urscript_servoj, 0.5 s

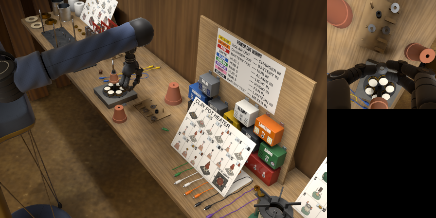R joints 102 14 -121 94 -61 9 -27, 776 14 129, 1 0 -100, -95 -30 -1, 20, tips 0 -23 159, 15 19 160, -15 21 160. Torso joints 873. Base. Camera -129 -1568 1439, 45 63 -63, 82 -57 1
servoj([1.7794, 0.2368, -2.1092, 1.6453, -1.0717, 0.1493, -0.4776])
rq_move(221)
set_thumb([0.000, -0.023, 0.159])
set_index([0.015, 0.019, 0.160])
set_middle([-0.015, 0.021, 0.160])
set_torso([0.873])
set_base([0.000, 0.000, 0.0000])

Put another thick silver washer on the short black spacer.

servoj([1.8647, 0.1680, -1.9944, 1.6655, -1.1812, 0.2454, -0.2537])
rq_move(246)
set_thumb([0.000, -0.021, 0.158])
set_index([0.015, 0.017, 0.159])
set_middle([-0.015, 0.018, 0.159])
set_base([0.000, 0.000, 0.0001])
